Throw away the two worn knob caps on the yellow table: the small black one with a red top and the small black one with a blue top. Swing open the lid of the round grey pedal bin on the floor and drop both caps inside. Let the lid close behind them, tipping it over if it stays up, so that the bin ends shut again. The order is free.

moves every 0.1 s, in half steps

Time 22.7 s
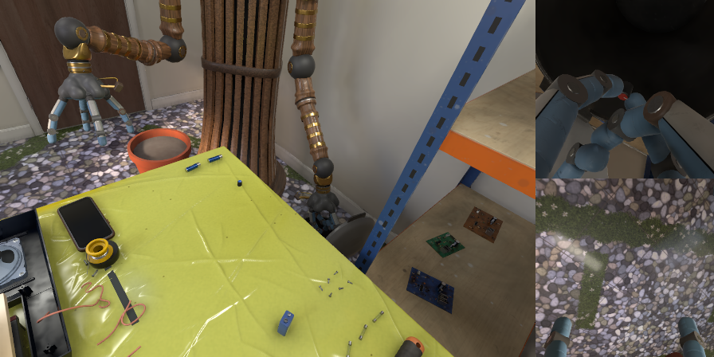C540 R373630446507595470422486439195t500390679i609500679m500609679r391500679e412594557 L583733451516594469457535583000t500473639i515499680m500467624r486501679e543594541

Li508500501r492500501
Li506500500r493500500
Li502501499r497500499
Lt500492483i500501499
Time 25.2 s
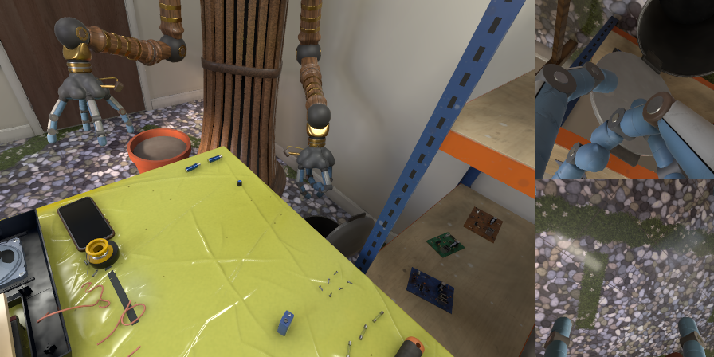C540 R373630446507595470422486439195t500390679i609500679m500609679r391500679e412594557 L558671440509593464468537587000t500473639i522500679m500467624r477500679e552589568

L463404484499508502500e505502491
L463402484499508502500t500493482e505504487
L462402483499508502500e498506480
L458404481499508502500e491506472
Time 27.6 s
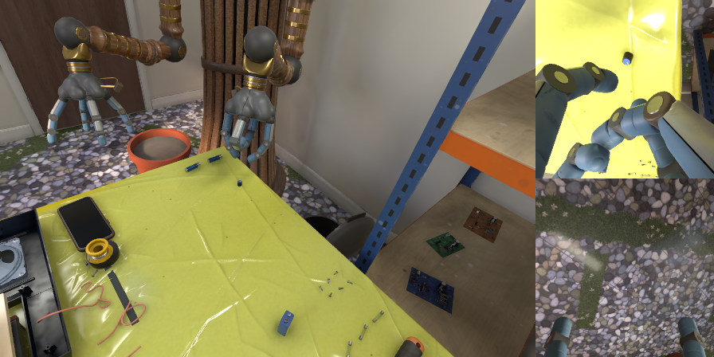C540 R373630446507595470422486439195t500390679i609500679m500609679r391500679e412594557 L494615413491595471529531591000t500473639i522500679m500467624r477500679e528592524

L499544490
L497556489499502502500
L498556487
L500550488
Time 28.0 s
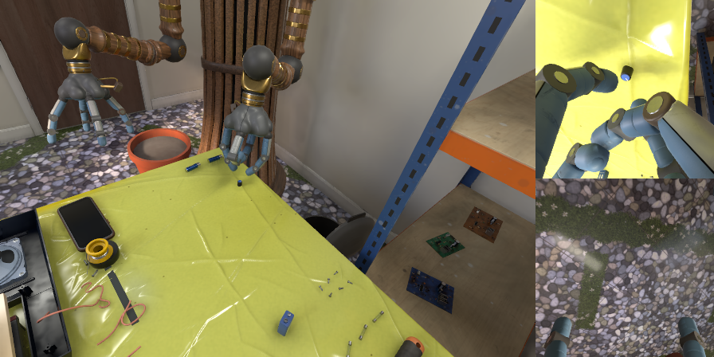C540 R373630446507595470422486439195t500390679i609500679m500609679r391500679e412594557 L493627410490595471530531590000t500473640i522500679m500466624r477500679e529593525

L499542490t500493482
L498530492
L499520495
L498510499
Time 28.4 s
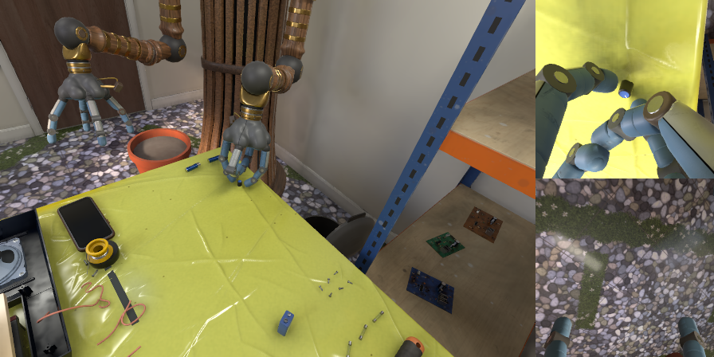C540 R373630446507595470422486439195t500390679i609500679m500609679r391500679e412594557 L493634408490595471530531590000t500473639i522500679m500467624r477500679e529593525

Lt500492483
L502498501t500492484
hold
Lt500493483
hold
Lt500493482i492500500r508500499
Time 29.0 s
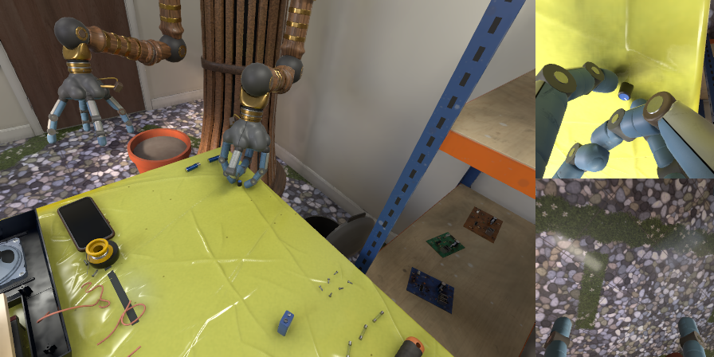C540 R373630446507595470422486439195t500390679i609500679m500609679r391500679e412594557 L493635408490595470530531590000t500473639i522500679m500466624r477500679e529593526

hold
Li492500499r508500499
Li495500500r505500500
Lt500492483i496500500r504500500
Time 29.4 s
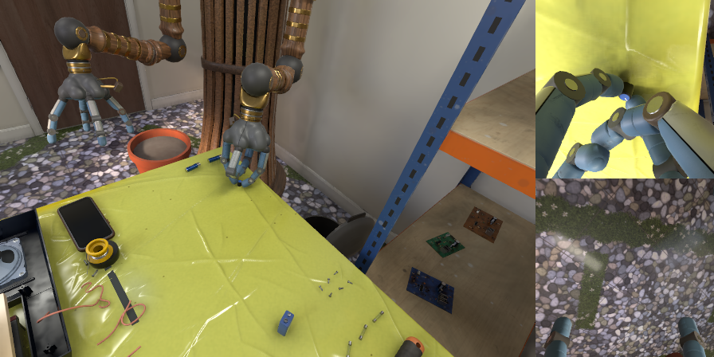C540 R373630446507595470422486439195t500390679i609500679m500609679r391500679e412594557 L493635408490595470530531590000t500473639i515500679m500467624r485500679e529593526

Lt500492484i494501500r506501500
Li492501498r508501499
Li491501496r509501497
Lt500493483i489501494r510501494
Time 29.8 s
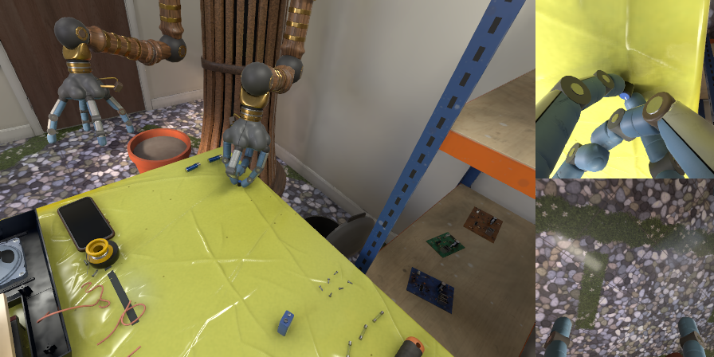C540 R373630446507595470422486439195t500390679i609500679m500609679r391500679e412594557 L493634408490595470530531590000t500473640i514500681m500466624r486500681e529593525

Lt500493482i491501495r506501496
Li493501495r503501497
hold
hold
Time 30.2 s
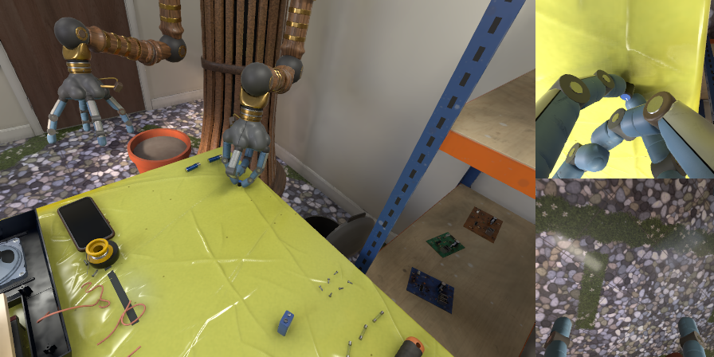C540 R373630446507595470422486439195t500390679i609500679m500609679r391500679e412594557 L493634408490595470530531590000t500473639i513501679m500466624r485500680e529593525

L502482504
L503462506
L507440511500498500500t500493484i499498500r505499497
L518430517500494500500t500493483i499496500r508498496
